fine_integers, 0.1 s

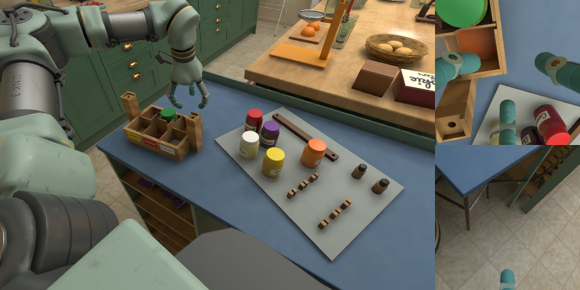R 289 -436 198, 64 52 -57, 54 -83 -15, 142, tips 0 -82 147, 71 41 147, -71 41 147. L 483 461 135, 13 9 -99, 80 58 15, 59, tips 0 38 147, 32 -19 147, -33 -19 147. Base. Head 38 46. Camera 88 50 520, 55 43 -72, 61 -79 0
28917,-43580,19825,-24016,-6115,-11853,14210,0,-8181,14669,7069,4080,14675,-7069,4080,14675,48260,46139,13507,13957,27237,2081,5871,0,3752,14663,3176,-1894,14652,-3259,-1867,14680,0,0,0,6589,8030

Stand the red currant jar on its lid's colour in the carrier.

28900,-43572,19835,-24004,-6119,-11869,14210,0,-8180,14669,7068,4079,14675,-7068,4079,14675,52615,40195,13501,12008,26383,3821,5903,0,3762,14660,3194,-1905,14645,-3284,-1871,14673,13,14,-2,6581,8030
